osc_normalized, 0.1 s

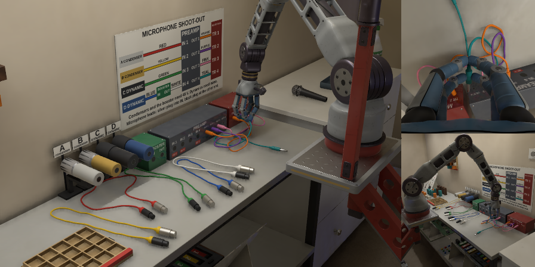R 708 -220 97, 1 9 -100, 25 96 9, 0, tips 19 -6 147, 18 6 147, -18 12 146, -18 -10 145. Base. Camera -308 1359 866, 56 -72 -41, -79 -62 0

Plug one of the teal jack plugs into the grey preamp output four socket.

[0.024, -0.009, -0.052, 0.006, 0.000, 0.080, 1.00, 0.000, 0.000, 0.000, 0.000, 0.007, 0.006, 0.000, 0.001, 0.007, 0.000, 0.000, 0.006, 0.000, 0.000, 0.000]
